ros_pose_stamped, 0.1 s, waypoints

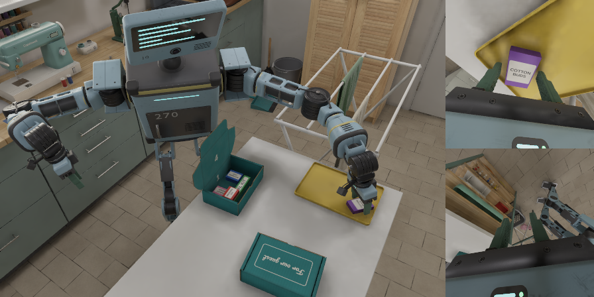R 397 -367 150, -1 24 -97, -94 -33 -8, 38. L 572 601 26, -1 20 -98, -100 -8 0, 68. Base. Camera 1296 24 998, -75 9 -66, 16 99 -4
right_pose: {position: {x: 0.3974, y: -0.3669, z: 0.1499}, orientation: {x: -0.814, y: 0.568, z: 0.073, w: 0.097}}
right_gripper: {position: 0.0379}
left_pose: {position: {x: 0.5720, y: 0.6012, z: 0.0257}, orientation: {x: -0.733, y: 0.673, z: 0.074, w: 0.071}}
left_gripper: {position: 0.0681}
base: {forward: 0.0000, left: 0.0000, turn_left: 0.000}

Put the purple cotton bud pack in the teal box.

right_pose: {position: {x: 0.3971, y: -0.3669, z: 0.1501}, orientation: {x: -0.816, y: 0.565, z: 0.074, w: 0.099}}
left_pose: {position: {x: 0.5722, y: 0.6019, z: 0.0230}, orientation: {x: -0.731, y: 0.675, z: 0.074, w: 0.071}}
base: {forward: 0.0001, left: 0.0000, turn_left: 0.000}
